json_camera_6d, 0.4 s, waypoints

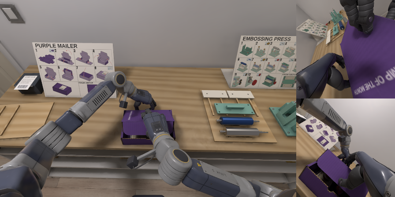R -3 106 583, -13 20 97, -24 -96 17, 47, tips 15 16 124, 23 78 125, 6 77 125, -10 40 66, -21 39 60. L -18 61 745, -1 64 76, -99 8 -7, 45, tips 15 -17 125, 23 -76 126, 6 -77 125, -10 -40 66, -21 -40 59. Base. Head 0 50. Camera 657, 0 -64 -77
{"right": {"position": [-0.003, 0.106, 0.583], "rotation": [-0.962, 0.208, -0.176, -0.237, -0.957, 0.168], "gripper": 0.047, "thumb": [0.015, 0.016, 0.124], "index": [0.023, 0.078, 0.125], "middle": [0.006, 0.077, 0.125], "ring": [-0.010, 0.040, 0.066], "little": [-0.021, 0.039, 0.060]}, "left": {"position": [-0.018, 0.061, 0.745], "rotation": [0.103, 0.761, -0.640, -0.995, 0.076, -0.070], "gripper": 0.045, "thumb": [0.015, -0.017, 0.125], "index": [0.023, -0.076, 0.126], "middle": [0.006, -0.077, 0.125], "ring": [-0.010, -0.040, 0.066], "little": [-0.021, -0.040, 0.059]}, "base": [0.000, 0.000, 0.000], "head": [0.000, 0.871]}

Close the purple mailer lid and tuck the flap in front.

{"right": {"position": [-0.003, 0.110, 0.607], "rotation": [-0.963, 0.205, -0.177, -0.243, -0.943, 0.228], "gripper": 0.045, "thumb": [0.015, 0.017, 0.124], "index": [0.023, 0.076, 0.125], "middle": [0.006, 0.077, 0.125], "ring": [-0.010, 0.040, 0.066], "little": [-0.021, 0.039, 0.059]}, "left": {"position": [-0.019, 0.060, 0.745], "rotation": [0.103, 0.761, -0.640, -0.995, 0.076, -0.070], "gripper": 0.045, "thumb": [0.015, -0.017, 0.125], "index": [0.024, -0.076, 0.126], "middle": [0.006, -0.077, 0.125], "ring": [-0.010, -0.040, 0.066], "little": [-0.021, -0.040, 0.059]}, "base": [0.000, 0.000, 0.000], "head": [0.000, 0.871]}
